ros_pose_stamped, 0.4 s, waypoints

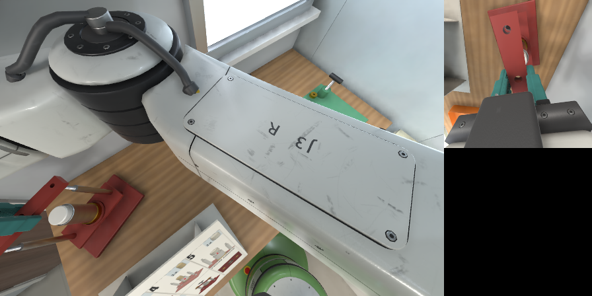R 593 567 244, 0 0 -100, 75 66 0, 30. Base. Head -17 69. Camera 496 179 570, 35 -11 -93, -30 -96 0
pose: {position: {x: 0.5927, y: 0.5668, z: 0.2437}, orientation: {x: -0.410, y: -0.912, z: 0.000, w: 0.001}}
gripper: {position: 0.0299}
base: {forward: 0.0000, left: 0.0000, turn_left: 0.000}
head: {pan: -0.300, tilt: 1.201}

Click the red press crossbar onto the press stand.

pose: {position: {x: 0.5928, y: 0.5664, z: 0.2301}, orientation: {x: -0.411, y: -0.912, z: 0.000, w: 0.001}}
gripper: {position: 0.0186}
base: {forward: 0.0002, left: -0.0001, turn_left: 0.000}
head: {pan: -0.300, tilt: 1.199}
